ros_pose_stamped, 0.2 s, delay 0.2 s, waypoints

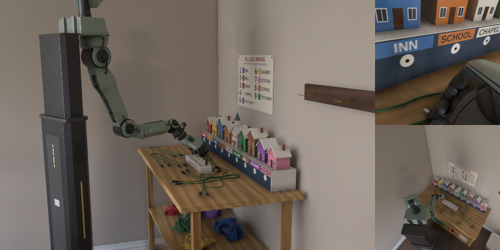R 716 -111 -2, 46 8 -88, 16 -99 0, 3, tips 23 38 129, 24 68 131, 8 52 89, -13 48 80. Base. Camera -1096 -1793 613, 70 69 -17, 70 -71 -2
pose: {position: {x: 0.7156, y: -0.1114, z: -0.0020}, orientation: {x: -0.967, y: -0.076, z: -0.241, w: 0.021}}
gripper: {position: 0.0029}
thumb: {thumb_x: 0.0229, thumb_y: 0.0384, thumb_z: 0.1286}
index: {index_x: 0.0244, index_y: 0.0684, index_z: 0.1309}
middle: {middle_x: 0.0077, middle_y: 0.0523, middle_z: 0.0894}
ring: {ring_x: -0.0133, ring_y: 0.0484, ring_z: 0.0797}
base: {forward: 0.0000, left: 0.0000, turn_left: 0.000}

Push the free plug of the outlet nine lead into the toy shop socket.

pose: {position: {x: 0.7156, y: -0.1117, z: -0.0033}, orientation: {x: -0.967, y: -0.076, z: -0.242, w: 0.020}}
gripper: {position: 0.0010}
thumb: {thumb_x: 0.0239, thumb_y: 0.0560, thumb_z: 0.1207}
index: {index_x: 0.0280, index_y: 0.0509, index_z: 0.1211}
middle: {middle_x: 0.0077, middle_y: 0.0523, middle_z: 0.0854}
ring: {ring_x: -0.0133, ring_y: 0.0484, ring_z: 0.0757}
base: {forward: 0.0003, left: 0.0000, turn_left: 0.001}
